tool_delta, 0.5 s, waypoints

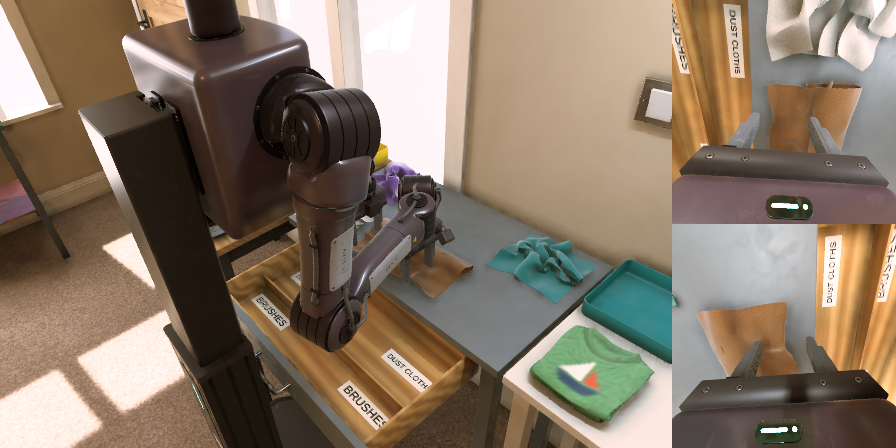R 111 755 830, 0 100 0, -79 1 -62, 62. L 1 753 973, 0 100 0, 79 -1 61, 70. Base. Camera 1613, -6 59 80, 100 10 0

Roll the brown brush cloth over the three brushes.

R500496501500500500500 L500504501500500500500 B500500500
